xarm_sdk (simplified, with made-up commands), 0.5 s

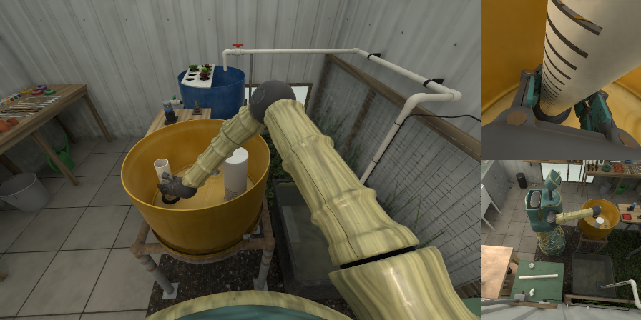R 812 249 777, 64 54 -55, 63 -78 -3, 58. Base. Head -9 41. Camera 134 -13 1497, 74 -11 -66, -15 -99 0
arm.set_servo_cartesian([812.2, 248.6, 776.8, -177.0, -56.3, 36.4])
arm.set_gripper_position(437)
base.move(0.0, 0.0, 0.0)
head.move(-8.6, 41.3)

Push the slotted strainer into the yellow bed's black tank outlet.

arm.set_servo_cartesian([814.3, 248.0, 770.1, -175.9, -56.3, 35.3])
arm.set_gripper_position(363)
head.move(-8.5, 41.3)
